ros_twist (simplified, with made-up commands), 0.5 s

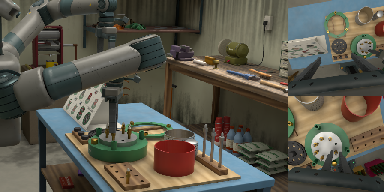R 481 -30 126, -1 -2 -100, -50 -86 3, 24. L 546 261 325, 0 0 -100, 0 -100 0, 128. Base. Camera -115 -1632 646, 40 89 -22, 92 -40 4

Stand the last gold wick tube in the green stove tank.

right_twist: {linear: {x: -0.024, y: -0.134, z: 0.088}, angular: {x: 0.02, y: 0.00, z: 0.27}}
right_gripper: {position: 0.024}
left_twist: {linear: {x: 0.000, y: 0.001, z: 0.000}, angular: {x: 0.00, y: 0.00, z: 0.00}}
left_gripper: {position: 0.128}
cmd_vel: {linear: {x: 0.000, y: 0.000}, angular: {z: 0.000}}
